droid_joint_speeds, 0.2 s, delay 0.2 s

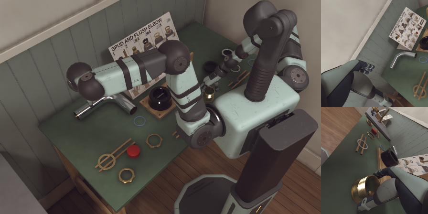R joints 111 37 24 111 -2 -7 -100, 417 -145 828, -1 0 -100, 25 97 0, 75, tips 13 -4 105, 20 83 106, 5 83 105, -9 33 56. L joints 166 4 -86 93 -81 -38 -9, 327 481 1270, 0 0 -100, -100 0 0, 81, tips 13 10 103, 18 -89 104, 3 -89 105, -11 -90 102. Torso joints 754. Base. Camera -351 591 2013, 54 -31 -79, -50 -86 0

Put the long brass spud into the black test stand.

[0.00, 0.00, 0.00, 0.00, 0.00, 0.00, 0.00, 0.19, 0.001, 0.007, 0.000, 0.000, -0.006, 0.000, 0.000, -0.016, 0.000, 0.000, 0.000, 0.000, 0.00, 0.00, 0.00, 0.00, 0.00, 0.00, 0.00, 0.00, 0.000, 0.000, 0.000, 0.000, 0.000, 0.000, 0.000, 0.000, 0.000, 0.000, 0.000, 0.000, 0.000, 0.000, 0.000, 0.00]
